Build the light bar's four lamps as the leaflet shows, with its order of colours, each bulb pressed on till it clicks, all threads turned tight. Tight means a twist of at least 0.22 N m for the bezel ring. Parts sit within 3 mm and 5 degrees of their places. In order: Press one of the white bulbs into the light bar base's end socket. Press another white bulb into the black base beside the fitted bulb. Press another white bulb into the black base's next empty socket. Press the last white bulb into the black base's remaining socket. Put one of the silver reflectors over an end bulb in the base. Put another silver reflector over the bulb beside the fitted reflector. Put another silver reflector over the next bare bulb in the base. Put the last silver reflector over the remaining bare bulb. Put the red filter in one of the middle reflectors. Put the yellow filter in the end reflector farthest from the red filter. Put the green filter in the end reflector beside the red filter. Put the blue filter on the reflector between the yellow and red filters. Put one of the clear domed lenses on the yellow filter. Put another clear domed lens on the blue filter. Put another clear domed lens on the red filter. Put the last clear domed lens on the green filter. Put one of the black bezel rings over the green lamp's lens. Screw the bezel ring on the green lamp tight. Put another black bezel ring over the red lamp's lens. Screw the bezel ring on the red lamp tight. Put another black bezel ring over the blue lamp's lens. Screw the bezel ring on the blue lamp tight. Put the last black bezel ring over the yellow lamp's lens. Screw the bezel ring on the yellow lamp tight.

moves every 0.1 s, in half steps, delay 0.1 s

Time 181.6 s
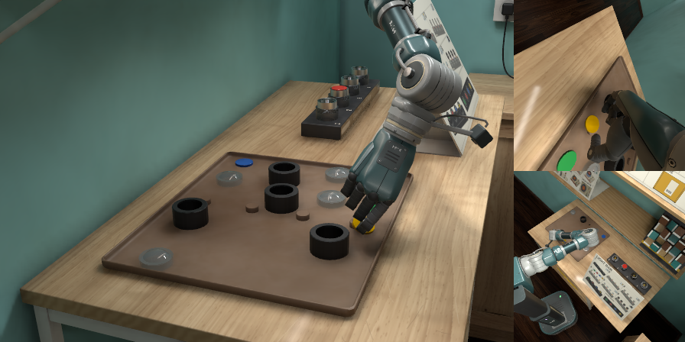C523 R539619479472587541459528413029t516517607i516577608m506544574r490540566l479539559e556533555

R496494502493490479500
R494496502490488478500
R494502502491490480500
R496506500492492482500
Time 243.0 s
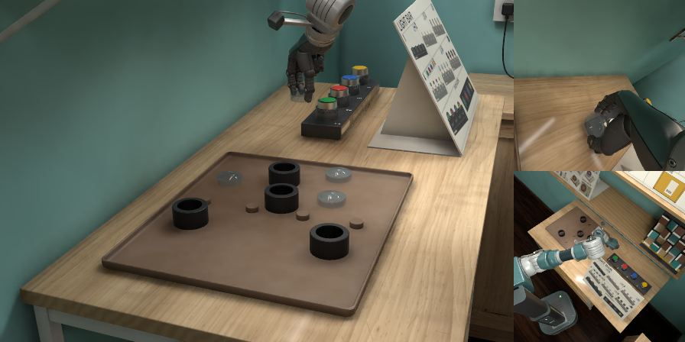C523 R523598588500600500472500596043t515517624i524576626m506575625r490542556l478542551e592493578

R551498598500514500500
R551498598500516500500
R551498598502514499500
R551500598502514499500
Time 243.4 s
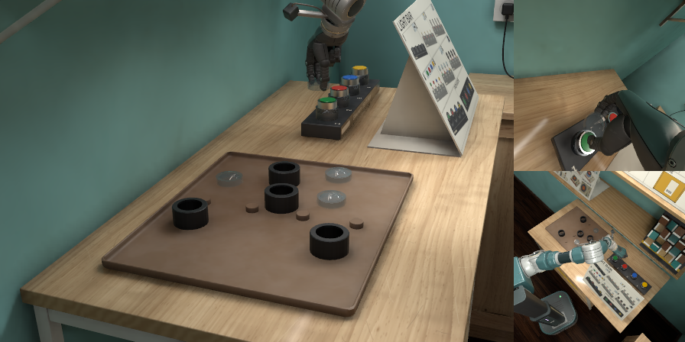C523 R534598609500600499483501599043t515517624i524576626m506575625r490542556l478542551e599491579

R551500598502514499500
R551498598500514500500
R553498597500514500500e521524519
R553498597502514499500e522532521
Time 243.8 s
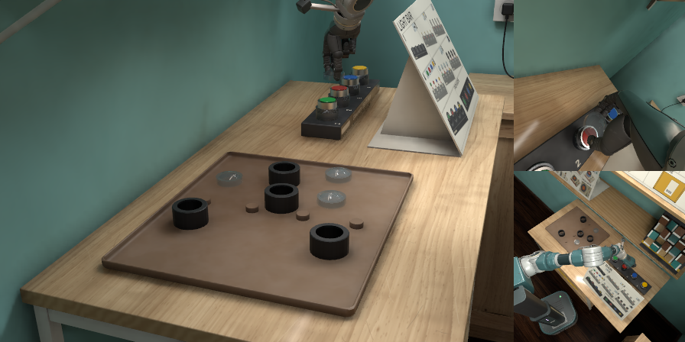C523 R544598630500600499492501600043t515517624i524576626m506575625r490542556l478542551e604493582

R550500596502514499500
R550500596502514499500
R550500594500514500500
R549502592500514500500
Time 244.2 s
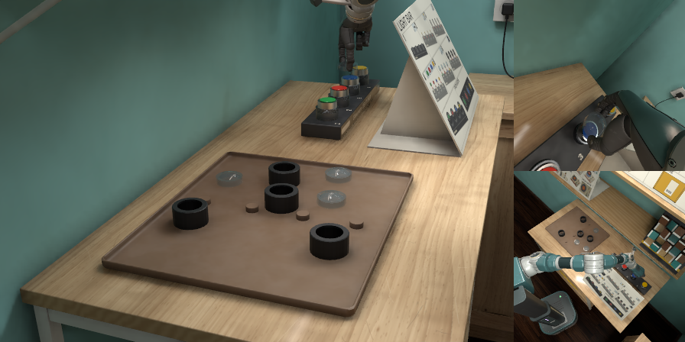C523 R554598651500600500502500600043t515517624i524576626m506575625r490542556l478542551e609500586

R543508579502514499500
R532514558502510499500
R518514531502506499500
R508506509
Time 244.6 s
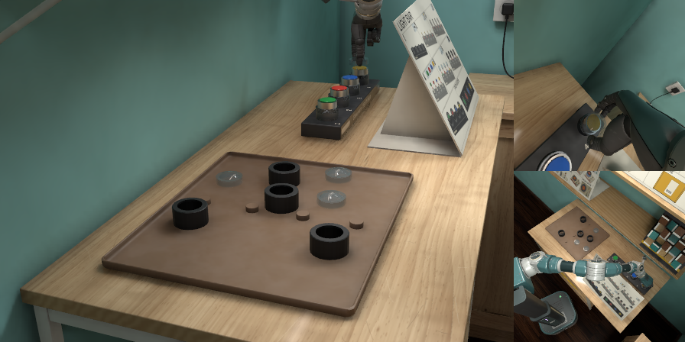C523 R562600667500600499511501599043t515517624i524576626m506575625r490542556l478542551e611510589

hold
hold
hold
hold
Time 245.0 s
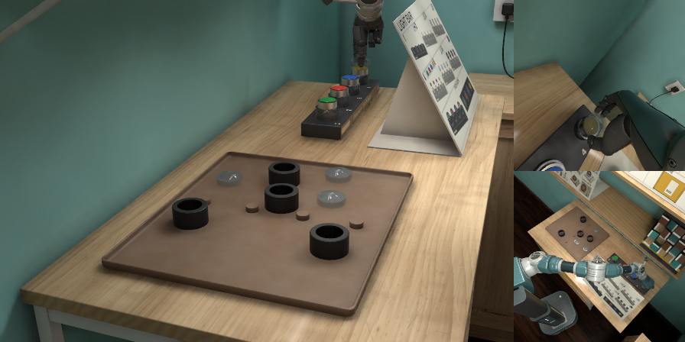C523 R563601668500600500511500599043t515517624i524576626m506575625r490542556l478542551e611510589

R498500494
R497500493
hold
Rt500514498m500493499r500501499
hold
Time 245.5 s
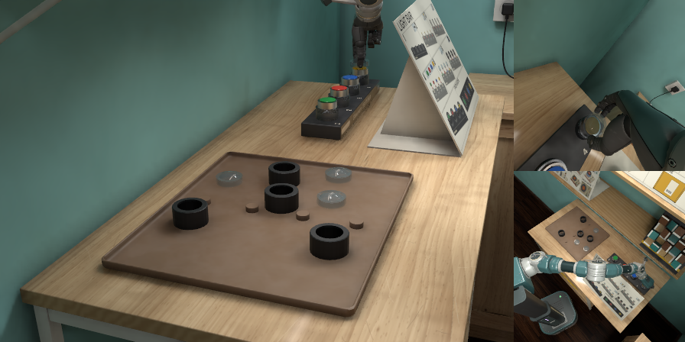C523 R562601667500600500511500599043t515517624i524576626m506575625r490542556l478542551e610510589

hold
R498498494506500493500
R494500492514500483500
R491504489518500477500
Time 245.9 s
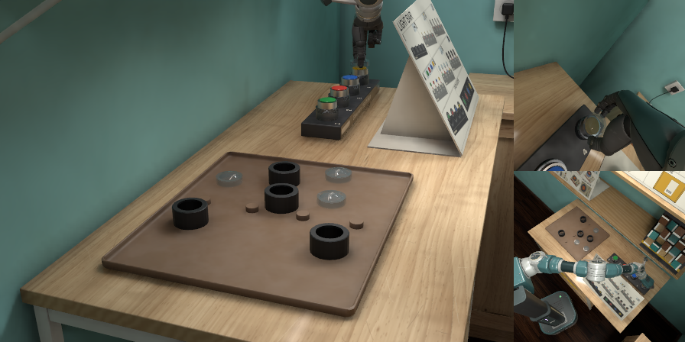C523 R562601667503600502511497599043t514517624i524575626m506575625r490543556l478542551e607509588

R493508490515500480500
R498504494510500487500
R504500498
R506498499
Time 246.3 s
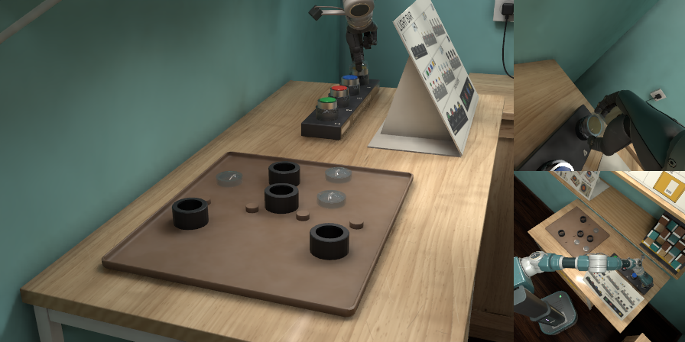C523 R561603667515598511510487599043t514517624i524575626m506575625r490543556l478542551e600510587

R508498499
R506500499496500506500
R506502499490500513500
R506504499486500519500t502515497
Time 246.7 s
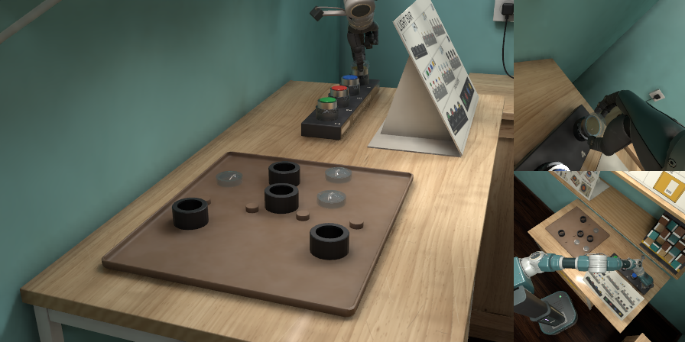C523 R562603667513599510511489599043t514517624i524575626m506575625r490543556l478542551e603510588

R506506499484500522500
R506506498488500518500
R503506497495500509500
hold
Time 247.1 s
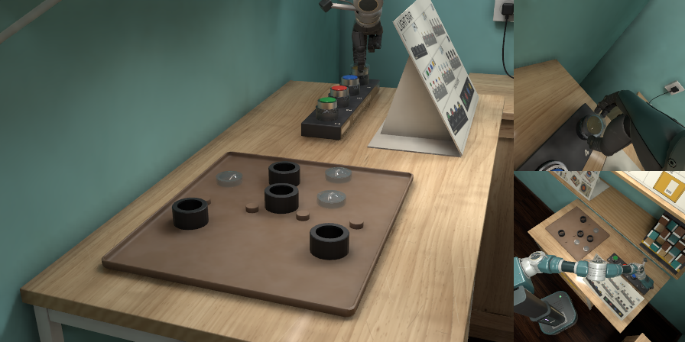C523 R563605668500600500511500599043t515517624i524575626m506575625r490543556l478542551e610513590

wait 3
Rt501511499i499494499m500496499
Rt500503500i500498500m500499500
Rt500499500i500501500m500501500
Rt500499500i500502500m500502500
